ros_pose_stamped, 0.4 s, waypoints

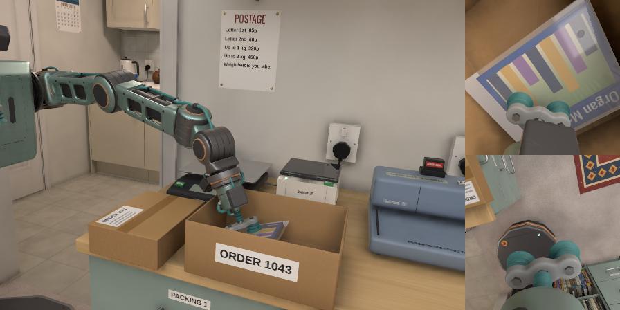R 471 -260 260, 0 0 -100, 0 -100 0, 40. L 805 4 34, 46 -16 -87, -71 -65 -26, 0. Camera 985 -617 367, -32 91 -25, 94 34 5
right_pose: {position: {x: 0.4712, y: -0.2603, z: 0.2600}, orientation: {x: 1.000, y: 0.001, z: 0.000, w: 0.000}}
right_gripper: {position: 0.0400}
left_pose: {position: {x: 0.8048, y: 0.0043, z: 0.0340}, orientation: {x: -0.874, y: 0.415, z: -0.250, w: 0.029}}
left_gripper: {position: 0.0000}

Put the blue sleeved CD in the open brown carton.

right_pose: {position: {x: 0.4710, y: -0.2605, z: 0.2576}, orientation: {x: 1.000, y: 0.001, z: 0.000, w: 0.000}}
left_pose: {position: {x: 0.8055, y: 0.0045, z: 0.0325}, orientation: {x: -0.873, y: 0.415, z: -0.254, w: 0.025}}
